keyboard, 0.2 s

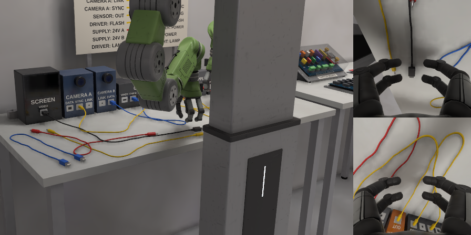R 173 477 1874, -1 100 0, -48 0 -88, 40, tips 18 -28 131, 18 28 130, -18 28 131, -18 -28 131. L 56 507 1565, 0 100 0, -38 0 93, 40, tips 18 28 131, 18 -28 130, -18 -28 130, -18 28 130. Base. Camera 551, 1 30 95, 100 -2 0

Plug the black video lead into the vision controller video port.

L> d1 f1 x1
